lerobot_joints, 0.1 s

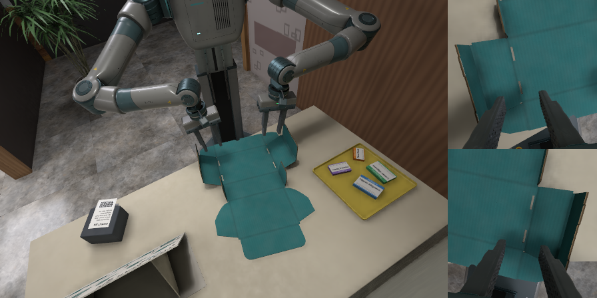R joints 66 37 -82 115 71 -85 73, 515 -120 138, 0 11 -99, 6 -99 -11, 50. L joints 68 37 -85 115 71 -83 73, 516 124 138, 0 -11 -99, -6 -99 11, 51. Torso joints 830. Base. Camera 1138 -107 790, -67 3 -74, 20 97 -14
{"right_j1.pos": 65.6, "right_j2.pos": 36.8, "right_j3.pos": -82.3, "right_j4.pos": 115.0, "right_j5.pos": 70.5, "right_j6.pos": -85.1, "right_j7.pos": 73.0, "right_grip.pos": 39, "left_j1.pos": 67.8, "left_j2.pos": 37.4, "left_j3.pos": -85.2, "left_j4.pos": 115.0, "left_j5.pos": 71.4, "left_j6.pos": -83.1, "left_j7.pos": 73.3, "left_grip.pos": 39, "t1.pos": 830.2, "forward.pos": 0.0, "left.pos": 0.0, "turn_left.pos": 0.0}

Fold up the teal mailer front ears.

{"right_j1.pos": 63.1, "right_j2.pos": 39.7, "right_j3.pos": -84.2, "right_j4.pos": 125.8, "right_j5.pos": 67.4, "right_j6.pos": -87.9, "right_j7.pos": 79.0, "right_grip.pos": 39, "left_j1.pos": 65.4, "left_j2.pos": 40.3, "left_j3.pos": -87.1, "left_j4.pos": 126.0, "left_j5.pos": 67.9, "left_j6.pos": -85.6, "left_j7.pos": 79.5, "left_grip.pos": 39, "t1.pos": 830.1, "forward.pos": 0.0, "left.pos": 0.0, "turn_left.pos": 0.0}
